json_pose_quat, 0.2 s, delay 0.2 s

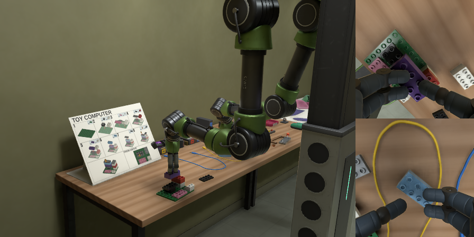R 526 -351 43, 0 0 -100, -3 100 0, 20, tips 0 -19 129, 12 18 131, -12 18 131. L 452 133 82, 1 -1 -100, 74 -67 1, 11, tips 0 13 129, 12 -15 131, -12 -15 131. Base. Camera -494 1161 672, 64 -72 -26, -74 -67 2
{"right": {"position": [0.526, -0.351, 0.043], "rotation": [0.000, 0.013, -1.000, 0.000], "gripper": 0.020, "thumb": [0.000, -0.019, 0.129], "index": [0.012, 0.018, 0.131], "middle": [-0.012, 0.018, 0.131]}, "left": {"position": [0.452, 0.133, 0.082], "rotation": [0.004, 0.913, 0.408, 0.002], "gripper": 0.011, "thumb": [0.000, 0.013, 0.129], "index": [0.012, -0.015, 0.131], "middle": [-0.012, -0.015, 0.131]}, "base": [0.000, 0.000, 0.000]}

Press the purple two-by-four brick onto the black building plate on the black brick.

{"right": {"rotation": [0.001, 0.013, -1.000, 0.000], "index": [0.012, 0.019, 0.131], "middle": [-0.012, 0.019, 0.131]}, "left": {"position": [0.441, 0.159, 0.062], "rotation": [0.003, 0.908, 0.418, 0.001], "gripper": 0.000, "thumb": [0.000, 0.008, 0.126], "index": [0.012, -0.010, 0.129], "middle": [-0.012, -0.009, 0.128]}}
